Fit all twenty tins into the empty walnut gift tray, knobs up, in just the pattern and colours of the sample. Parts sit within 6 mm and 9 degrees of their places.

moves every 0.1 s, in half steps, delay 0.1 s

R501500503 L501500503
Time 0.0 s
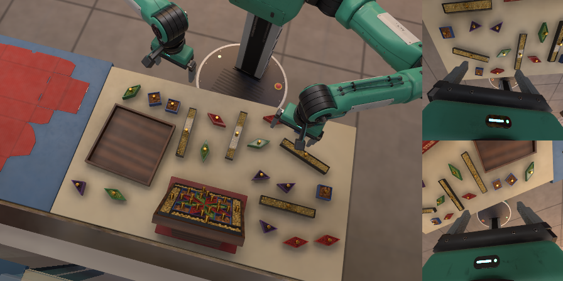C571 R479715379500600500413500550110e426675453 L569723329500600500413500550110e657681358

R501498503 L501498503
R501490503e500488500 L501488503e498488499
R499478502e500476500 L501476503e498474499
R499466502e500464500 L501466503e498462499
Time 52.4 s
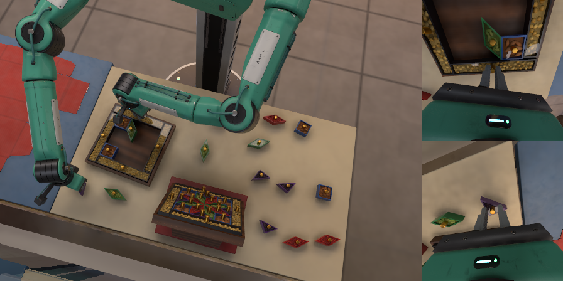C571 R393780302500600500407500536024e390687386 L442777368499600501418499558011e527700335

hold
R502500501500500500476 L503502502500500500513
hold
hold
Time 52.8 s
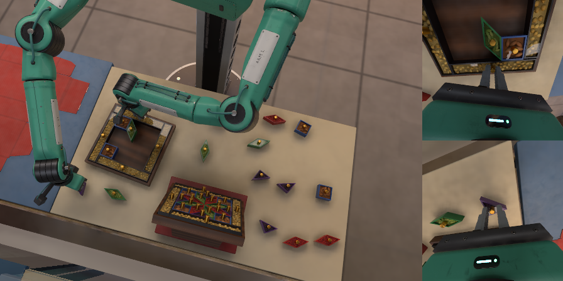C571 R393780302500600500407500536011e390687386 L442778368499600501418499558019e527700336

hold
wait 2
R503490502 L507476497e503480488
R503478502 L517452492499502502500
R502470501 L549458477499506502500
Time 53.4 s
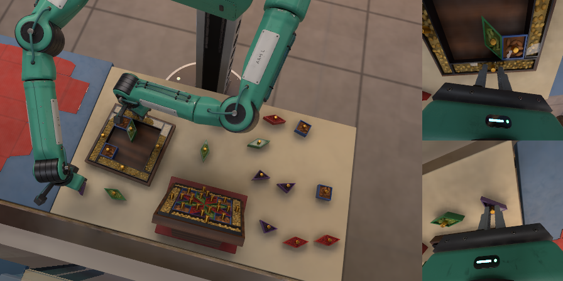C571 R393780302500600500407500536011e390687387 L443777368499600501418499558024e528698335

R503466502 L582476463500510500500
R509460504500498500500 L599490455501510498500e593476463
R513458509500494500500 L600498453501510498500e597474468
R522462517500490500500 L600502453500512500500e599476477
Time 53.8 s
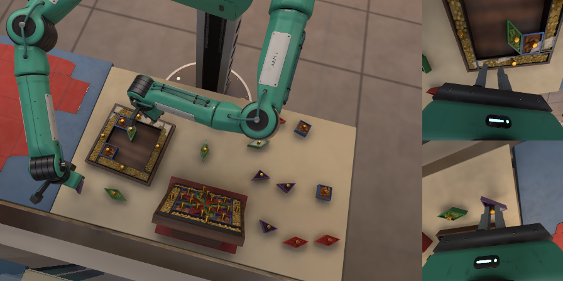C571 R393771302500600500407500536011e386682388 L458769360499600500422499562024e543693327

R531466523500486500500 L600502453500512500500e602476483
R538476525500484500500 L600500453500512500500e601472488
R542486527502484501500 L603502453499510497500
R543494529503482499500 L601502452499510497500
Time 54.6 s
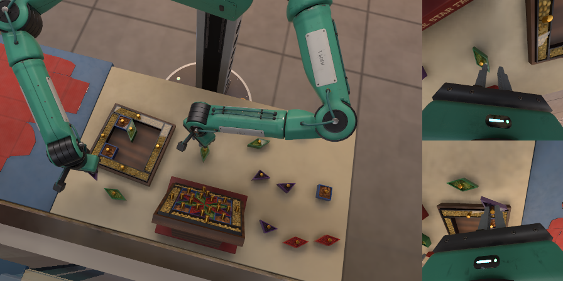C571 R409763312500600500401500513011e378676392 L502769339499600500434499575024e588681324

R541500529500482500500 L601502452500510500500e591470529
R542500527501482498500 L600502453500510500500e586470533
R542500527501482498500 L600500453498512499500e581472537
R541502529500484500500 L600502453498512499500e576470538
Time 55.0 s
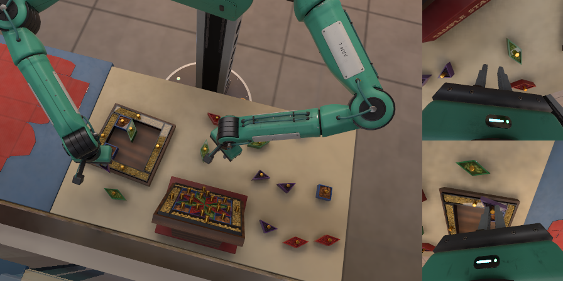C571 R418763318500600500400500499011e377675393 L524769328499600500441499580024e608675330

R539504528500484500500 L600502453500510500500
R535504523500484500500 L598502452501510498500
R530508520500486500500 L593506456499510497500
R522512517500490500500 L574518465498508499500
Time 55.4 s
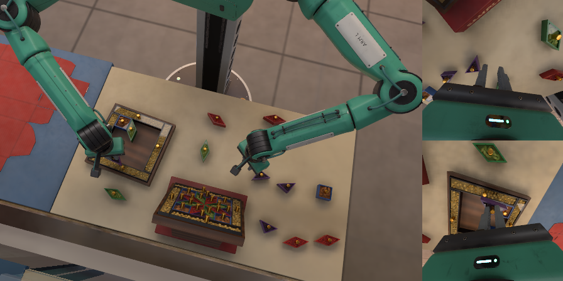C571 R427764323500600500401500487011e377675393 L545769317499600500448499585024e624669339

R516512513500494500500 L550526478500506500500
R507508507 L525520490
hold
hold
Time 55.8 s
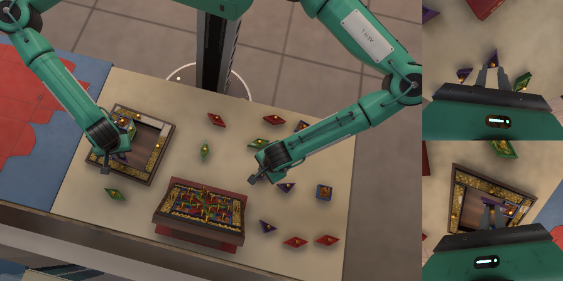C571 R430766325499600500402499482011e378676392 L557773311499600500452499588024e629669344

hold
hold
hold
R498502503 L496500502
hold
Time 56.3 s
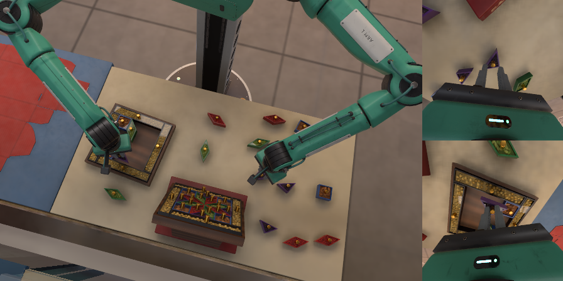C571 R430766326499600501402500482011e378676392 L557773311500600500452500588024e629669344

R499502502 L498500503
hold
hold
R499514502 L501510503
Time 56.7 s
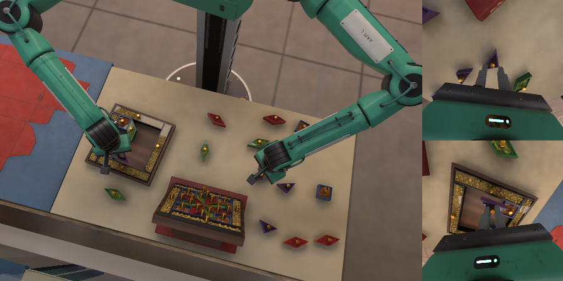C571 R430766326499600501402500482011e378676392 L557773311500600500452500588024e629669344

R499528502500498500500 L501518503
R499534502 L501522503
R499530502 L502520501
R497530501 L501518503e491498492
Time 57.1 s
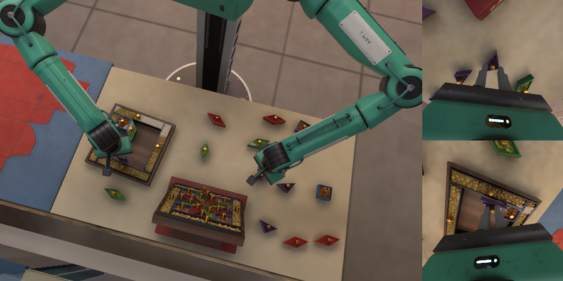C571 R430772325499600501402500481011e379679392 L557777311500600500452500588024e628670343

R494528501 L499514502e491498492
R496524502 Le495502497
R497520501
hold
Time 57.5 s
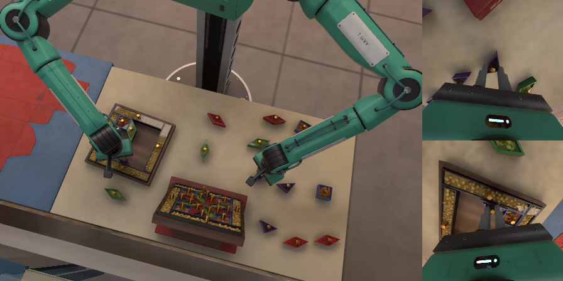C571 R429777325499600501402500481011e381682392 L557779311500600500452500588024e627671342

hold
hold
R501502503500500500513 L499502502498500499476
hold
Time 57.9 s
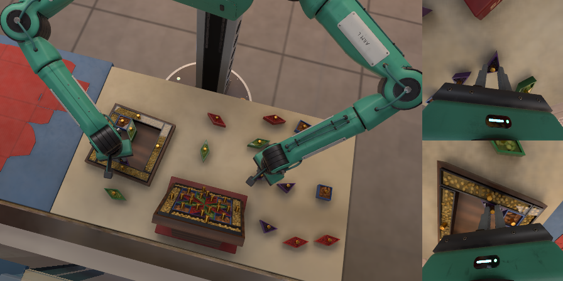C571 R429778325499600501402500481011e381682392 L557779311500600500452500588023e627671342

L499500504
hold
hold
hold
R500480500498502499500 L499474502
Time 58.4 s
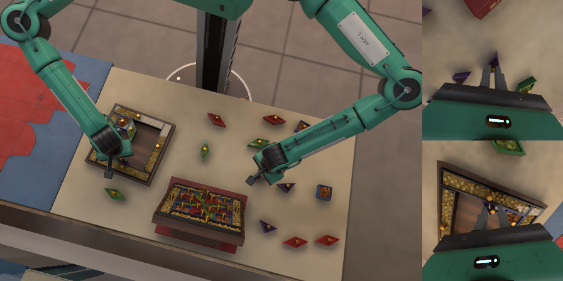C571 R429778325499600501402500481024e381683392 L557779312500600500452500588011e627671342

R499462497498506499500 L494446501
R496464488500516500500 L473430509502492501500
R494478480500526500500 L450432515502484501500
R496488473500530500500 L422454520500476500500
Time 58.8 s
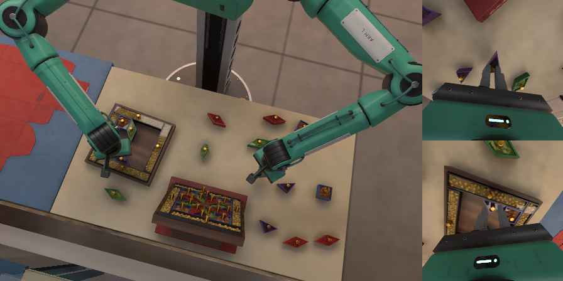C571 R429772324500600500401500487024e380680392 L555769312500600500450500586011e629668343

R497494472500530500500 L403478525500470500500e440506453
R496496473500530500500e515496484 L394494526500468500500e424512448
R495496475500532500500 L394498526500468500500e422516451
R496498473498532499500 L395500529500468500500
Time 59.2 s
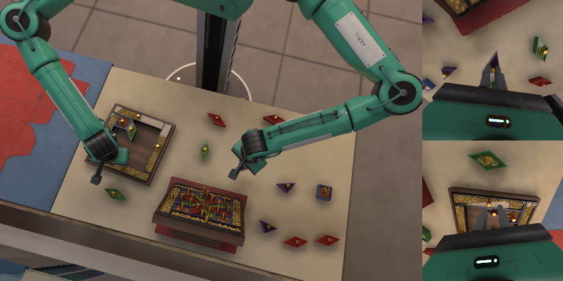C571 R428770317500600501400500510024e383679389 L535763316500600500433500574011e618669335

R498500474498530499500 L395500529499468502500
R495500475500530500500 L395502529499468502500
R496500473500530500500 L394500526499468502500e404522468
R498500474500530500500 L394500526500468500500e403520472
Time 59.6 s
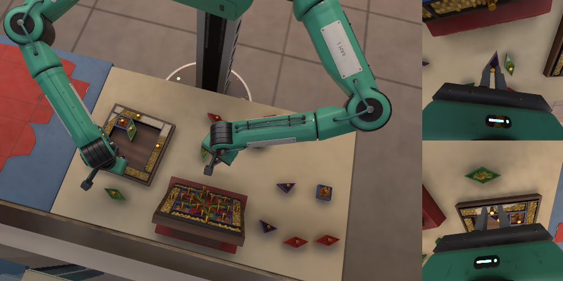C571 R427769311500600500406500533024e387680386 L513763322500600500417500556011e599674326

R498500474500530500500 L394500526502468501500e403522480
R498502474499530502500 L396502527502468501500e402524486
R496502473499530502500 L399500527499468502500e403522491
R496502473498532499500 L396500527499468502500e401522497
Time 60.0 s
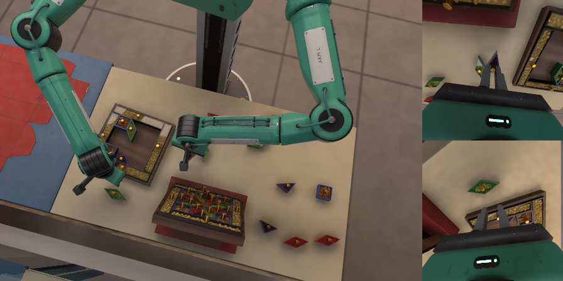C571 R426770305500600501416500554024e391681383 L489763328500600501406500534011e578679322

R496502473498532499500 L396500527499468502500e400522503
R498506474500530500500 L398502528499468502500e401522509
R499510476500528500500 L404504526499470502500e406520512
R498516477499526502500 L422512520499476502500
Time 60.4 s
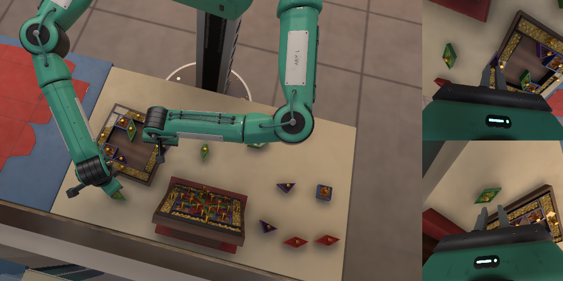C571 R426770299501600500429500570024e397683380 L469763333500600500401500512011e556684322

R498520482499524502500 L444518516500482500500
R501514491 L473514509
R501506498 L493506503499498502500
hold
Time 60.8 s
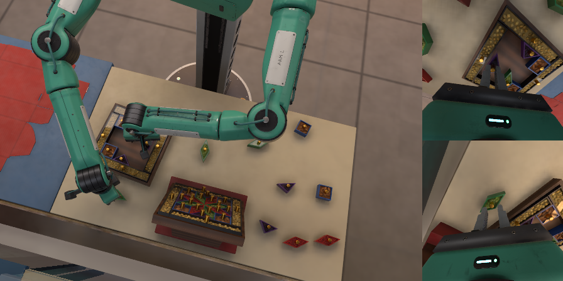C571 R425774295500600500443500582024e403685378 L454766337500600500400500495011e543688325

L503500502
R502500501500502500500
hold
hold
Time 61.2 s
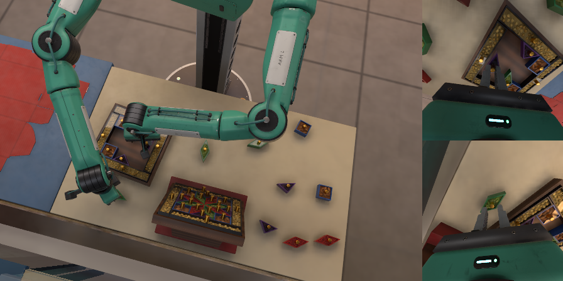C571 R425774294500600500444500583024e403685378 L454766337499600500400499495011e544688325

L503500499
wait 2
L502502501
hold
R499506502 L501508503
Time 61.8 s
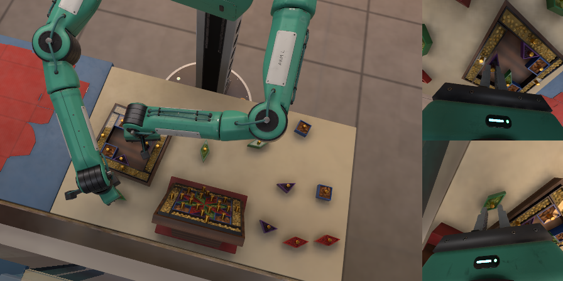C571 R425774294500600500444500583024e403685378 L454766336499600500400499496011e544688325

R499514502 L498518503
R502520501 L496528502499500497500
R502522501 L499530502
R501520503 L502530501
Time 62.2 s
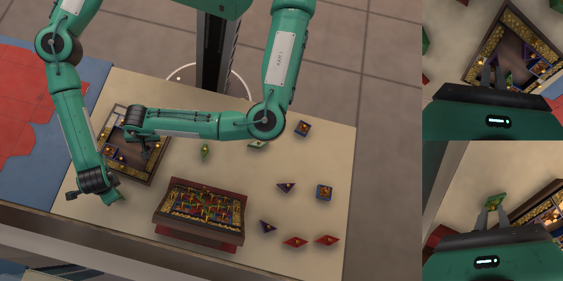C571 R425776294500600500444500583024e404687377 L453769337500600500400500495011e543690326

R501516503 L504530501
R502510501 L504528501
L503522502e498504503
R501502503 L502514501
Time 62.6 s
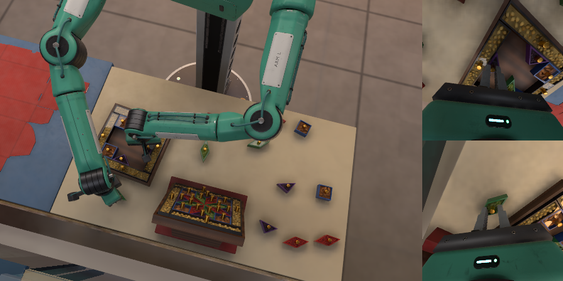C571 R425780294500600500444500583024e406689377 L454776336500600500400500495011e542693327

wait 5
R502500501
hold
hold
hold
R501500503500498500476 L502502501500500500513
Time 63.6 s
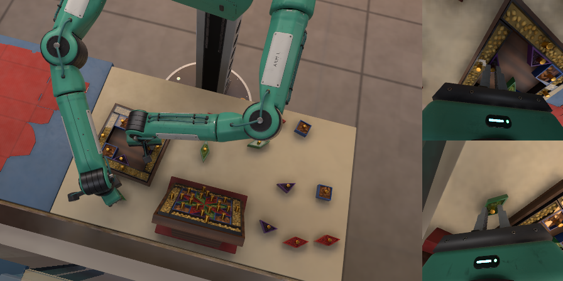C571 R425780294500600500444500583024e407689377 L454777336500600500400500495011e542693328

hold
hold
R502500501
hold
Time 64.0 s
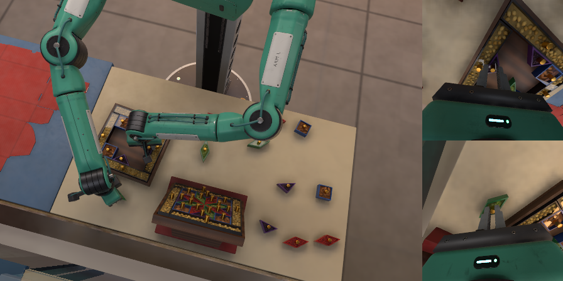C571 R425780294500600500443500582011e407689377 L454777336500600500400500495024e542693328

hold
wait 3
R501492503 L504476505
R501484503 L515454510499502502500
R501478503 L546456521499504502500
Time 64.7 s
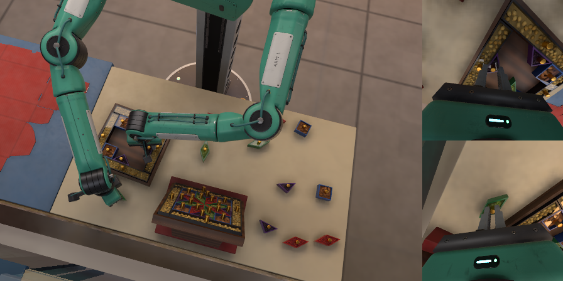C571 R425779294500600500443500582011e406689377 L454775337500600500400500495024e543693327

R501474503 L579476533500508500500
R502470504 L596490537501510498500e579484485
R501470506 L600498537501510498500e581484489
R501470510500498500500 L601502535500510500500e587488495
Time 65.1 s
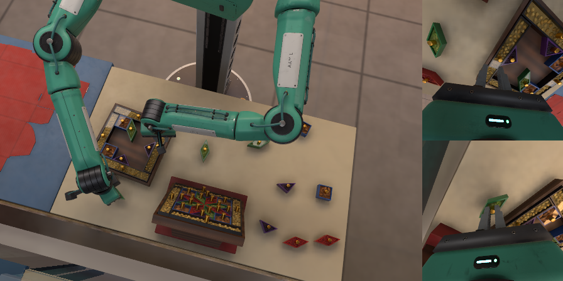C571 R425774294500600500443500582011e403685378 L469769342500600500400500501024e557688324

R501468517498496499500 L603504532500512500500
R500470526500494500500 L605502526501512498500
R499474531500492500500 L607502520501512498500
R499480535500490500500 L607502513501514498500e598480514
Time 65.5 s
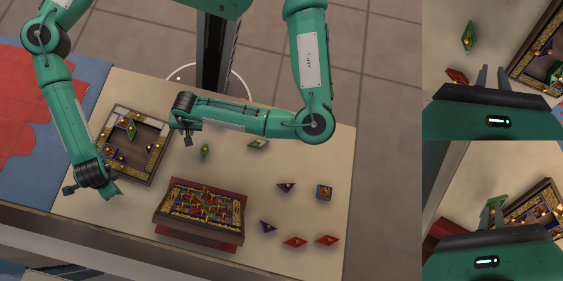C571 R425767298500600500441500581011e396681380 L491769348500600499400500509024e577686323

R498486539500488500500 L607502508501514498500e599470517
R500492540503488499500 L605502497500514500500e599468524
R499496542503488499500 L604502487500514500500e603466532
R500498543500488500500 L603502474501516498500e597464538
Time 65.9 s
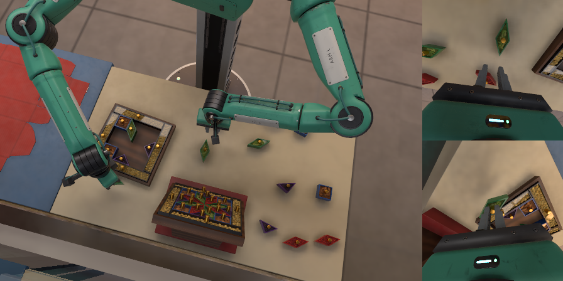C571 R425764306500600500434500575011e388678384 L515769350499600500402499520024e599681328

R500500543500488500500 L598502464501516498500e591460540
R499502542500488500500 L591502452500516500500
R499502542500488500500 L586500439498518499500
R499500542501488498500 L574500427499516497500
